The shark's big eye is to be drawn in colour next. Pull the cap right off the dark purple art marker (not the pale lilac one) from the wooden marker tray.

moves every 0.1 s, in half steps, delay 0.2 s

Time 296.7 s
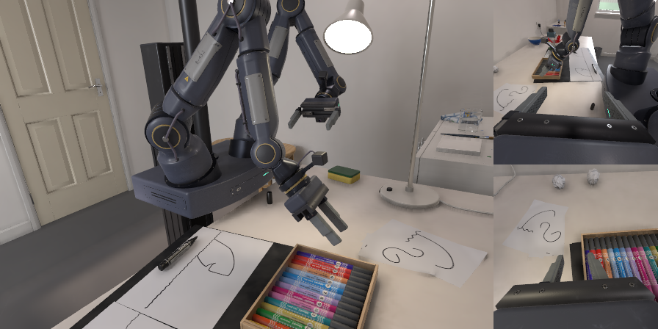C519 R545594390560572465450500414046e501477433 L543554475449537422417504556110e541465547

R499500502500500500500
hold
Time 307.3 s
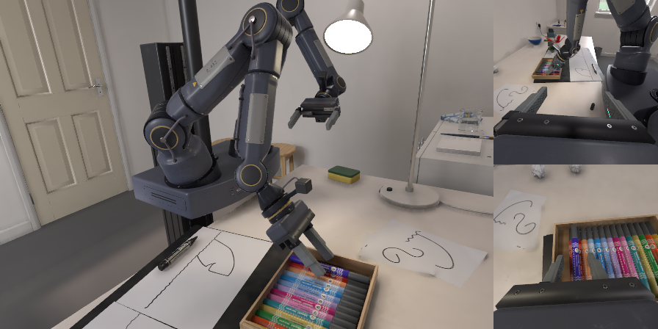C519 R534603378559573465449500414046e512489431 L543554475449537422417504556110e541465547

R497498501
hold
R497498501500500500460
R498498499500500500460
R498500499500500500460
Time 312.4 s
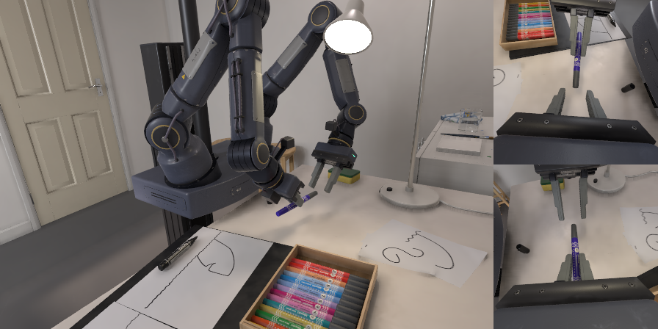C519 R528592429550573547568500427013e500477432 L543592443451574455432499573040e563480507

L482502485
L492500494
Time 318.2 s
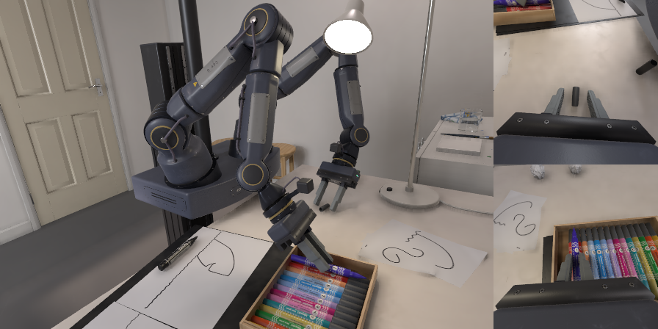C519 R535603378559573465449500414013e513490432 L550608450451574454432500573045e575493508

hold
hold
R500500500500500500527
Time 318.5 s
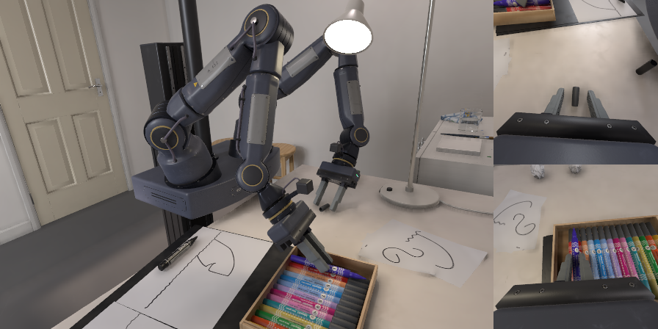C519 R535603378559573465449500414013e513490432 L550608449451574454432500573045e575493508

hold
hold
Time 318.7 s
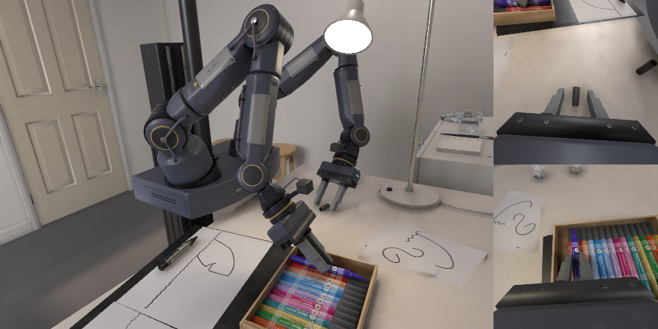C519 R535603378559573465449500414013e513490432 L550608449451574454432500573045e575493508

R497498501
hold
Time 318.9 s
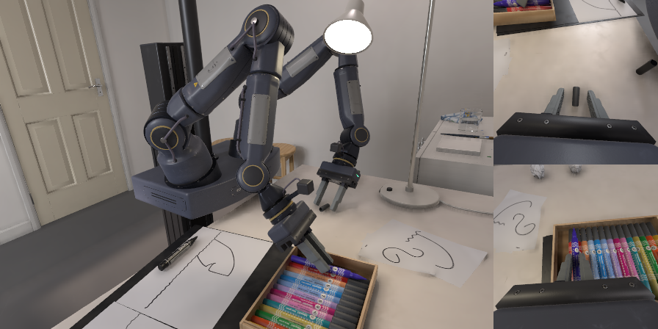C519 R535603378559573465449500414013e513490432 L550608449451574454432500573045e575493508

hold
hold
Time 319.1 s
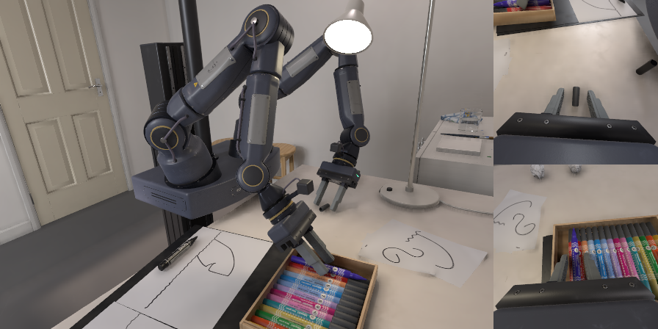C519 R535603378559573465449500414040e513490432 L550608449451574454432500573045e575493508

hold
R494480504 L500480504
R488456508 L507456510
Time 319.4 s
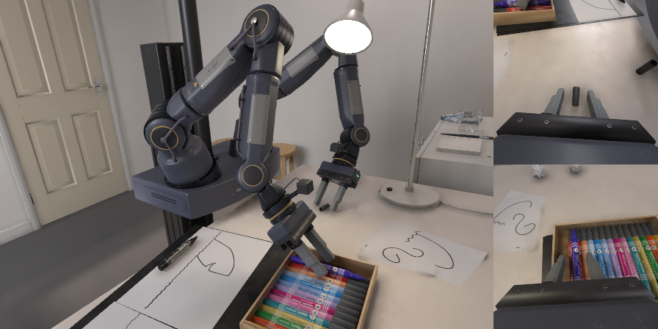C519 R535603378559573465449500414040e513490432 L550608449451574454432500573045e575493508

R476428513 L517428516
R468410518 L522410523
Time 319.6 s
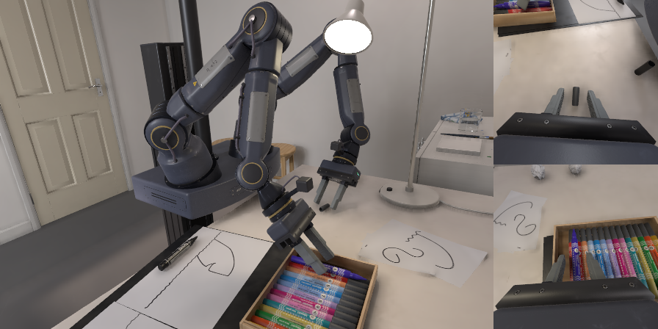C519 R534600378559573465449500414040e512489432 L550605450451574454432500573045e574492509

R461398522 L529398529
R461404524 L530404531
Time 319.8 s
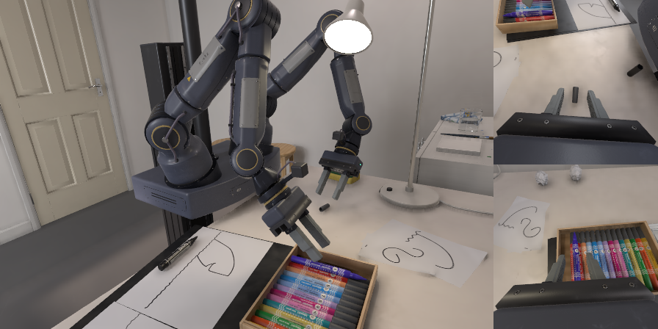C519 R532592380559573465449500414040e506482434 L553598452451574454432500573045e570486511

R467426520 L528424526
R475450515 L518448517
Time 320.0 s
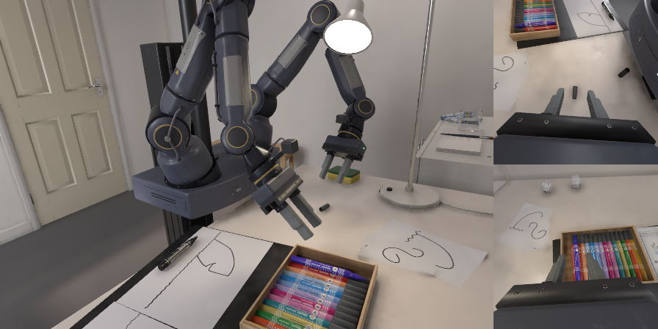C519 R528581382559573465449500414040e493471436 L556587455451574454432500573045e564478516

R486476507 L511474509
R495492502
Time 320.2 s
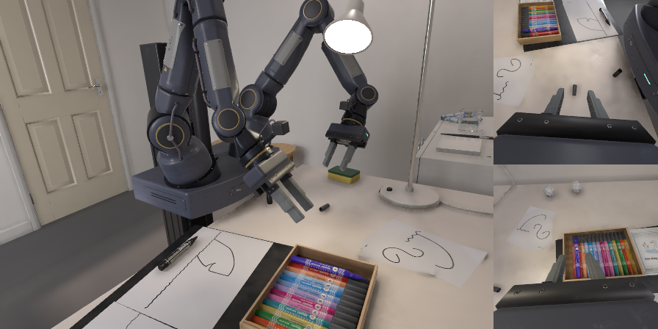C519 R524574384559573465449500414040e479463438 L559580458451574454432500573045e559474521

hold
R499498502
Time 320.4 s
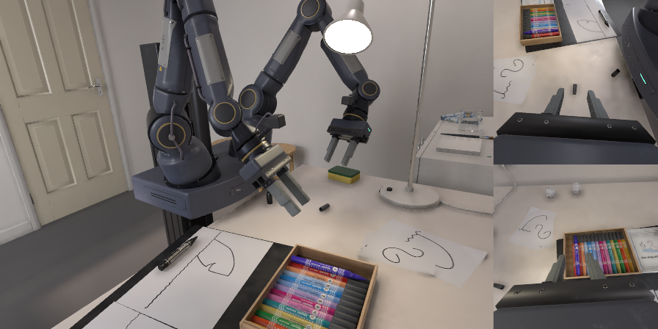C519 R523573385559573465449500414040e473461439 L559577458451574454432500573045e557472522

L497498501
hold
